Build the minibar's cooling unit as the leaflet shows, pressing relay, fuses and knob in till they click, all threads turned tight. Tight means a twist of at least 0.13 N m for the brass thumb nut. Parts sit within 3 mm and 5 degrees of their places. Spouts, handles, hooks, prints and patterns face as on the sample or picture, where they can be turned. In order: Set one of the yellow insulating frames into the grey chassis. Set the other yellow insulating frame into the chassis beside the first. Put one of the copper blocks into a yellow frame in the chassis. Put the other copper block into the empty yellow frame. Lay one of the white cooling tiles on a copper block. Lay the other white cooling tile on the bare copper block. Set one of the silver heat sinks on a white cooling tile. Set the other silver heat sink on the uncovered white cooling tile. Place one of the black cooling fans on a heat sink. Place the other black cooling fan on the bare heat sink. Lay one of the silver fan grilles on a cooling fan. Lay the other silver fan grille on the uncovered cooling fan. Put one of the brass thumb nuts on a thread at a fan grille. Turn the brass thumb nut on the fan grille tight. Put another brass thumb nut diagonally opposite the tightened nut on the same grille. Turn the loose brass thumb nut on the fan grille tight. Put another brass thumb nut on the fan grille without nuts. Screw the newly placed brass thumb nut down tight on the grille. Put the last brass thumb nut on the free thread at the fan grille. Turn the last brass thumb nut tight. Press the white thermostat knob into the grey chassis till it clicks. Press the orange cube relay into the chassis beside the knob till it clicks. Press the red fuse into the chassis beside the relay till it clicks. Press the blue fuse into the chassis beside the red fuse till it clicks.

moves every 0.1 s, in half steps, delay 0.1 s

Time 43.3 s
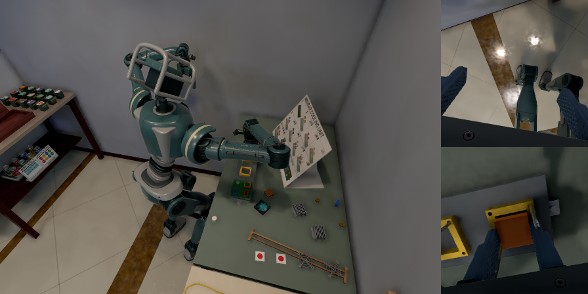C544 R532738478500600500524500597037e550666408 L443684583500600500572500431110e369644580

R500508500
R500508500
R500506500
R500500500
hold
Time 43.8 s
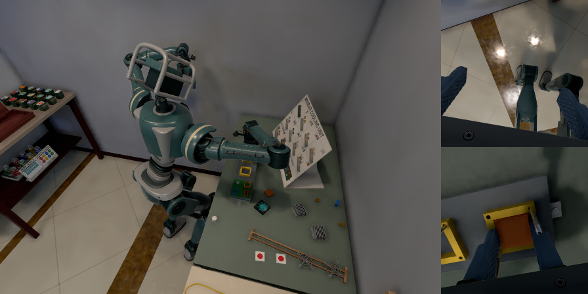C544 R532740478500600500524500597037e550666408 L442684583500600500572500431110e369644580

hold
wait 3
R500500500500500500510
R500500500500500500507
hold
R500492500
